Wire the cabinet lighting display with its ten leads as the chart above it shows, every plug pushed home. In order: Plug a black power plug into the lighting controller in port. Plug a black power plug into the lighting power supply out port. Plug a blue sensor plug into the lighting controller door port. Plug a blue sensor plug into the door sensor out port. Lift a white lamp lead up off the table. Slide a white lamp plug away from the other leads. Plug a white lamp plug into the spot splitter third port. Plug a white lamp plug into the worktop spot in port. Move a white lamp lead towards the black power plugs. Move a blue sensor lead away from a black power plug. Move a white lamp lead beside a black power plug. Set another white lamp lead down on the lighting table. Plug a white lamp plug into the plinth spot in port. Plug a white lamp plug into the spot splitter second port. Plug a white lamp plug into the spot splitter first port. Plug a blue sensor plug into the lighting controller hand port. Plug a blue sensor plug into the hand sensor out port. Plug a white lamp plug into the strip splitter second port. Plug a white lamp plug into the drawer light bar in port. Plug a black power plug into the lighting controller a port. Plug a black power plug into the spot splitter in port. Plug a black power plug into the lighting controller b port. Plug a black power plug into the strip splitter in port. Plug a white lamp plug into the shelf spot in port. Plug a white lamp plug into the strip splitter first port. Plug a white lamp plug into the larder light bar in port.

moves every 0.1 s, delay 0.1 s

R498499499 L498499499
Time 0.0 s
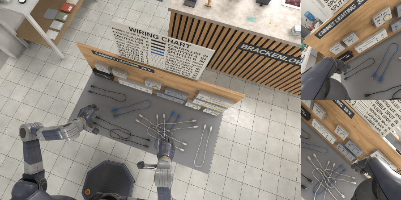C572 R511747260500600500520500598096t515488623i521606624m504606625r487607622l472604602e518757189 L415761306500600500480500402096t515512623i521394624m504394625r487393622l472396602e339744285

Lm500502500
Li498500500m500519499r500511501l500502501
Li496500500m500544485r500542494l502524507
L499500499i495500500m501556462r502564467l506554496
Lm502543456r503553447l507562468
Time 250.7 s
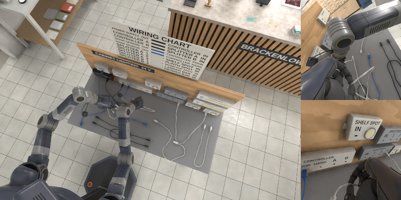C572 R470816351483593533588500547000t518538607i520551609m507545563r490543556l478542551e458801248 L429787330500600500400500500000t518463607i520449608m506455563r490457556l478458551e343773301

hold
hold
hold
hold
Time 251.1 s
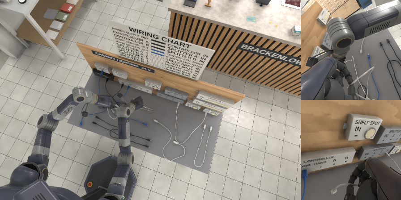C572 R470816351483593533588500547000t518538607i520551609m507545563r490543556l478542551e458801248 L429787330500600500400500500000t518463607i520449608m506455563r490457556l478458551e343773301

hold
hold
hold
hold
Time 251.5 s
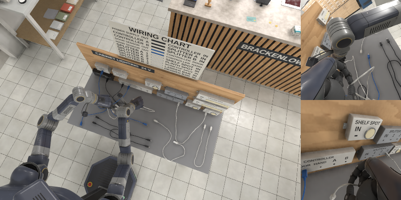C572 R470816351483593533588500547000t518538607i520551609m507545563r490543556l478542551e458801248 L429787330500600500400500500000t518463607i520449608m506455563r490457556l478458551e343772301

hold
hold
hold
hold
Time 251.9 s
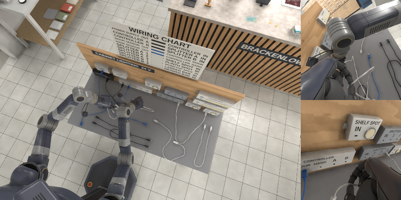C572 R470816351483593533588500547000t518538607i520551609m507545563r490543556l478542551e458801248 L429787330500600500400500500000t518463607i520449608m506455563r490457556l478458551e343772301

hold
hold
hold
hold
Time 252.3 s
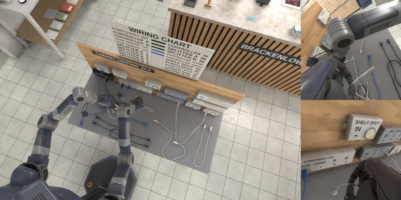C572 R470816351483593533588500547000t518538607i520551609m507545563r490543556l478542551e458801248 L429787330500600500400500500000t518463607i520449608m506455563r490457556l478458551e343772301

hold
hold
hold
hold
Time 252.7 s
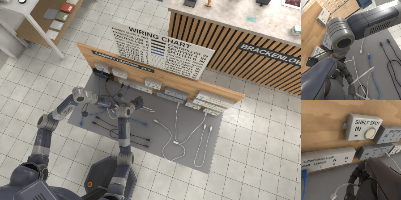C572 R470816351483593533588500547000t518538607i520551609m507545563r490543556l478542551e458801248 L429787330500600500400500500000t518463607i520449608m506455563r490457556l478458551e343772301

hold
hold
hold
hold
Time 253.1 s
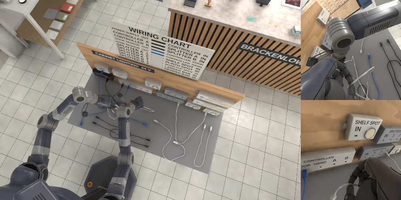C572 R470816351483593533588500547000t518538607i520551609m507545563r490543556l478542551e458801248 L429787330500600500400500500000t518463607i520449608m506455563r490457556l478458551e343772301

hold
hold
hold
hold
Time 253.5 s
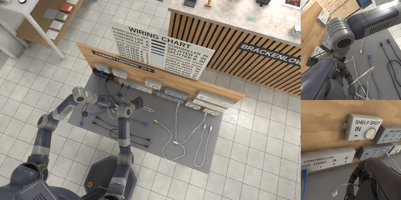C572 R470816351483593533588500547000t518538607i520551609m507545563r490543556l478542551e458801248 L429787330500600500400500500000t518463607i520449608m506455563r490457556l478458551e343772301

hold
hold
hold
hold
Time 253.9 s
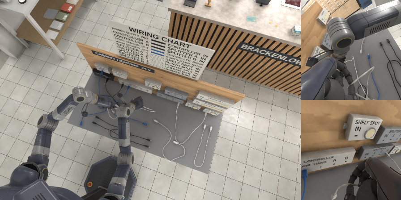C572 R470816351483593533588500547000t518538607i520551609m507545563r490543556l478542551e458801248 L429787330500600500400500500000t518463607i520449608m506455563r490457556l478458551e343772301

hold
hold
hold
hold
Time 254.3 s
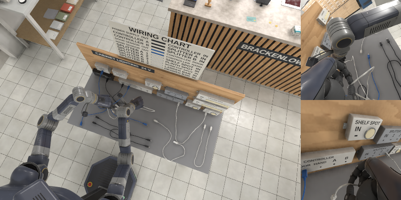C572 R470816351483593533588500547000t518538607i520551609m507545563r490543556l478542551e458801248 L429787330500600500400500500000t518463607i520449608m506455563r490457556l478458551e343772301

hold
hold
hold
hold
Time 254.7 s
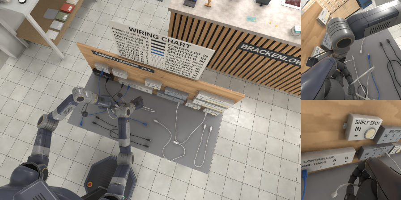C572 R470816351483593533588500547000t518538607i520551609m507545563r490543556l478542551e458801248 L429787330500600500400500500000t518463607i520449608m506455563r490457556l478458551e343772301

hold
hold
hold
hold
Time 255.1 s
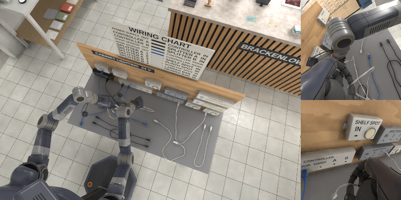C572 R470816351483593533588500547000t518538607i520551609m507545563r490543556l478542551e458801248 L429787330500600500400500500000t518463607i520449608m506455563r490457556l478458551e343772301

hold
hold
hold
hold
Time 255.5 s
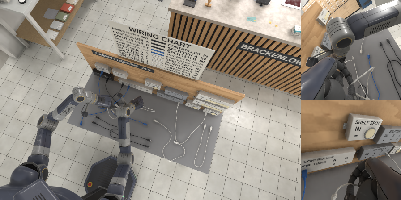C572 R470816351483593533588500547000t518538607i520551609m507545563r490543556l478542551e458801248 L429787330500600500400500500000t518463607i520449608m506455563r490457556l478458551e343772301

hold
hold
hold
hold
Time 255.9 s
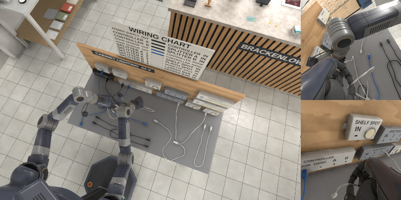C572 R470816351483593533588500547000t518538607i520551609m507545563r490543556l478542551e458801248 L429787330500600500400500500000t518463607i520449608m506455563r490457556l478458551e343772301

hold
hold
hold
hold
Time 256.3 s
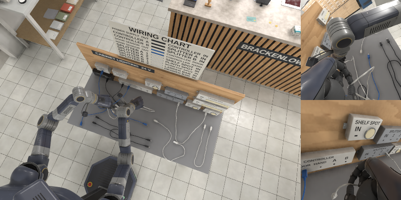C572 R470816351483593533588500547000t518538607i520551609m507545563r490543556l478542551e458801248 L429787330500600500400500500000t518463607i520449608m506455563r490457556l478458551e343772301

hold
hold
hold
R499504507499493499500
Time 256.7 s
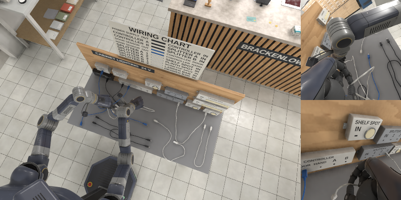C572 R470816351483593533588500547000t518538607i520551609m507545563r490543556l478542551e458801248 L429787330500600500400500500000t518463607i520449608m506455563r490457556l478458551e343772301

R497510515497486498500
R497514517496483497500
R499517515496482497500 L500498500
R501520510497481497500 L500489501
